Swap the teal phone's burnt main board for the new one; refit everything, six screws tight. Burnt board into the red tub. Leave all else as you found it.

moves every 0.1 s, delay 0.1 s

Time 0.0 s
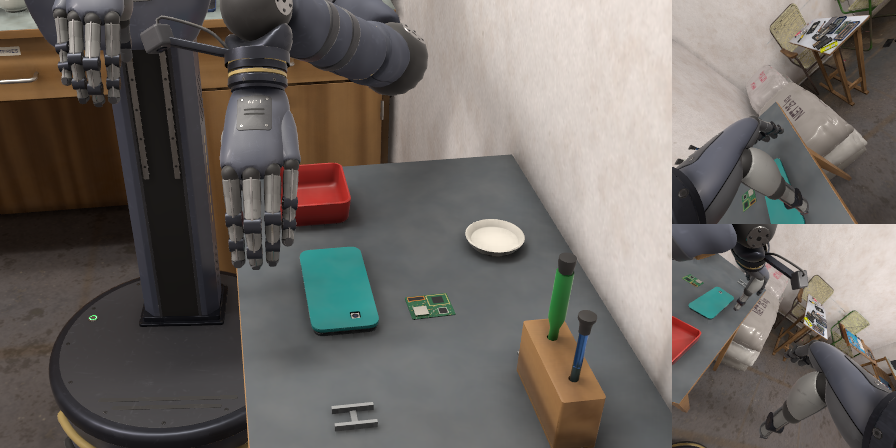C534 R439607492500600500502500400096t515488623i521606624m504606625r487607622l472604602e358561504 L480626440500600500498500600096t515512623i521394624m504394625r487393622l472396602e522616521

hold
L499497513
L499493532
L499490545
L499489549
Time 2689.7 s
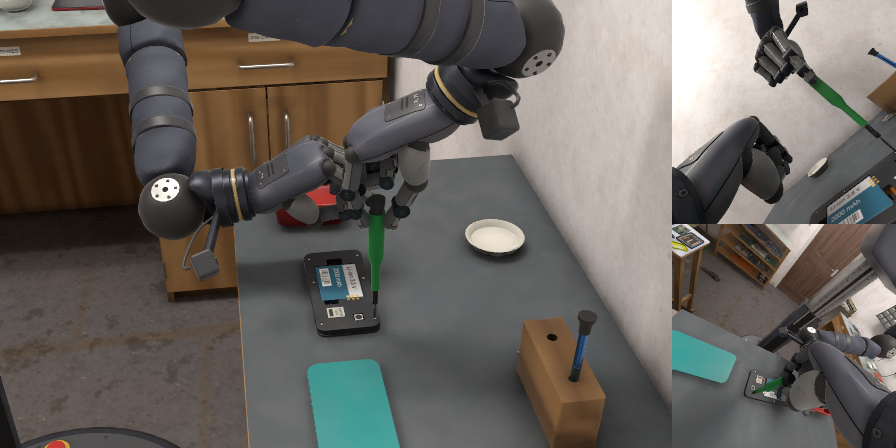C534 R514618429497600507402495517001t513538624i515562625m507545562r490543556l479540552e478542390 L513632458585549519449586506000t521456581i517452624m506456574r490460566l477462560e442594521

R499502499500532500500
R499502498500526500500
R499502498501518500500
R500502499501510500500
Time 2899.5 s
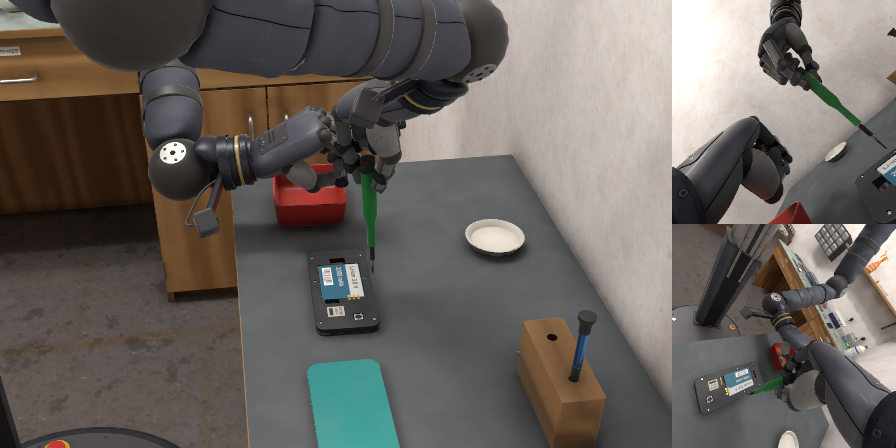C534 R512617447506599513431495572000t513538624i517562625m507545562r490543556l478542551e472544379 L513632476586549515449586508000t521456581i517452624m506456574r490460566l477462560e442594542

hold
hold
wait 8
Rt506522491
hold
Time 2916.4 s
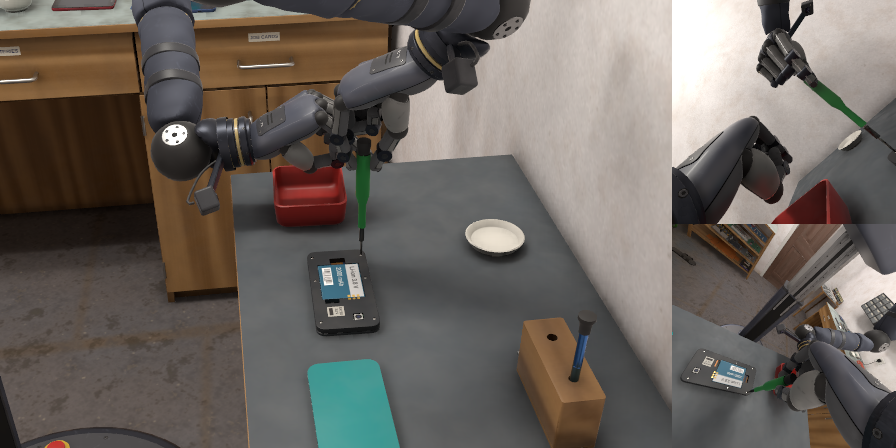C534 R511619458496599513402494520000t513538624i517562625m507545562r490543556l478542551e482544406 L511632487586549515449586508000t521456581i517452624m506456574r490460566l477462560e441593552

R500505498500513500500t508521491
R500504499500509500500
hold
R500505500
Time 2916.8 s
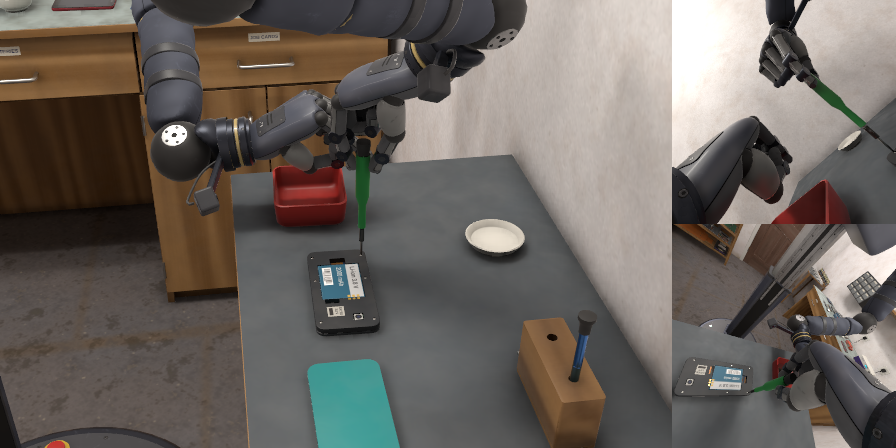C534 R511619457498599513407494537000t513538624i517562625m507545562r490543556l478542551e480545400 L511632487586549515449586508000t521456581i517452624m506456574r490460566l477462560e441593552

hold
hold
R499503499
R499502500
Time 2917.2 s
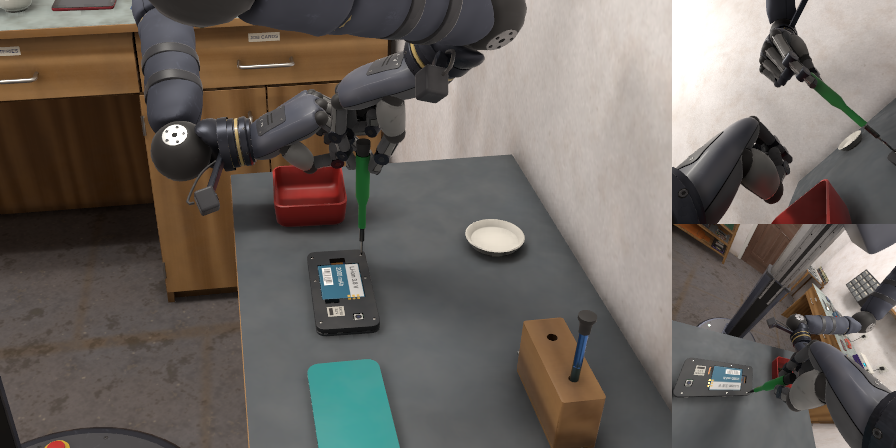C534 R511619458499599513407494537000t514538624i517562625m507545562r490543556l478542551e480545400 L511632487586549515449586508000t521456581i517452624m506456574r490460566l477462560e441593552

R500501501
R500499501
R500498501
R500496500
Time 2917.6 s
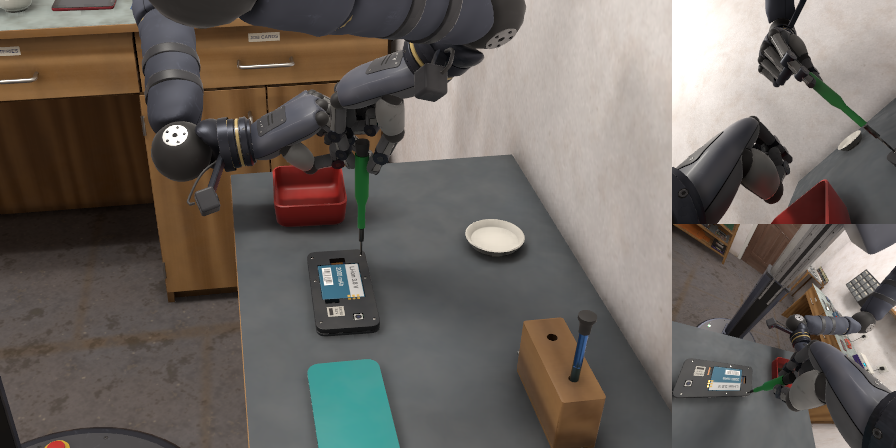C534 R511618458498599513408494537000t517538624i517562625m507545562r490543556l478542551e480545399 L512632487586549515449586508000t521456581i517452624m506456574r490460566l477462560e441593552

hold
R499498500499500499500
hold
R500500500t502522491
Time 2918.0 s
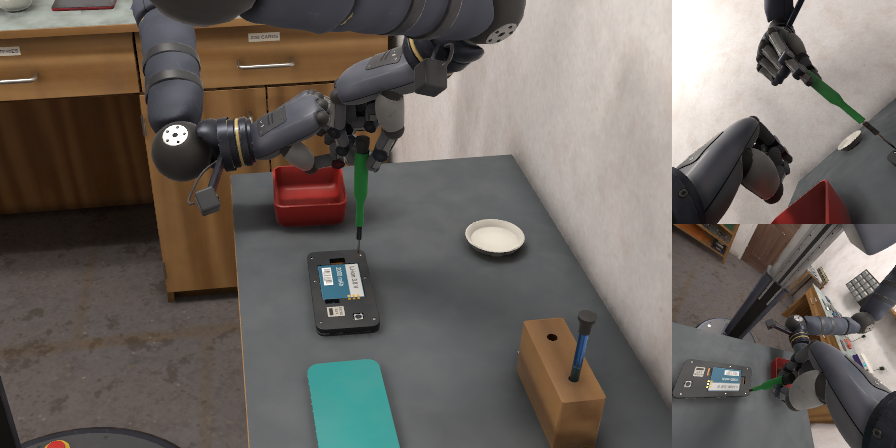C534 R511617458499599512407495537001t517538624i517562625m507545562r490543556l478542551e480544399 L512632487586549515449586508000t521456581i517452624m506456574r490460566l477462560e441593552

hold
R500501500
hold
Rt501521491
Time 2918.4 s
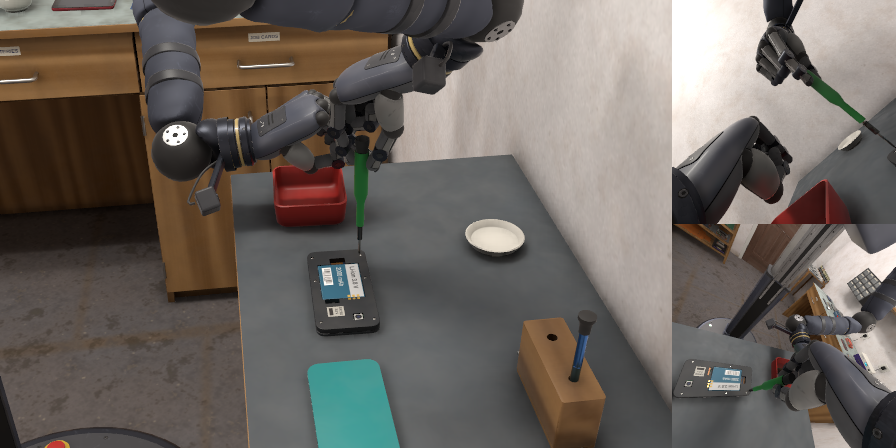C534 R511617458499599512407495538000t517538624i517562625m507545562r490543556l478542551e480544399 L512632487586549515449586508000t521456581i517452624m506456574r490460566l477462560e441593552

hold
hold
hold
hold
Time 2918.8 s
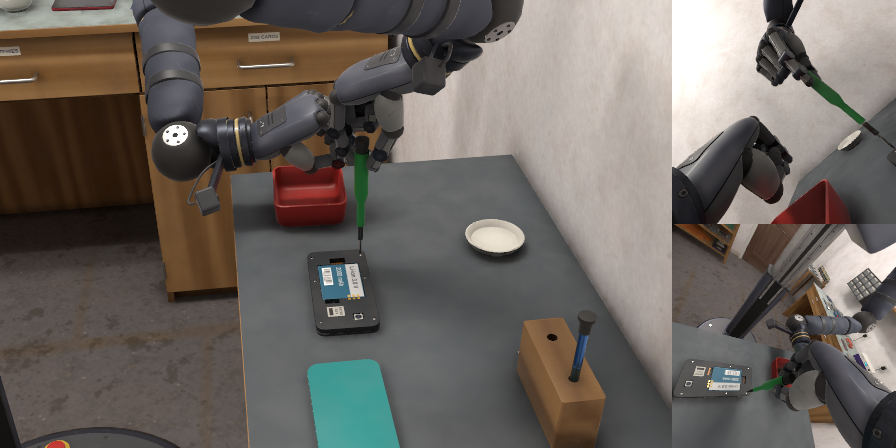C534 R511617458499599512407495538000t516538624i517562625m507545562r490543556l478542551e480544399 L512632487586549515449586508000t521456581i517452624m506456574r490460566l477462560e441593552

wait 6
Rt501521492
hold
hold
R500500500501500500500
R500500500502500500500
